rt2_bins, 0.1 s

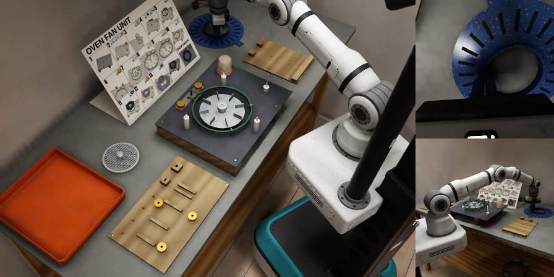R 801 48 15, 0 0 -100, 89 -45 0, 3. Base. Camera -401 826 1170, 52 -32 -79, -52 -85 0

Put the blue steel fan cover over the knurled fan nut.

0 125 125 137 128 128 128 255 128 128 128
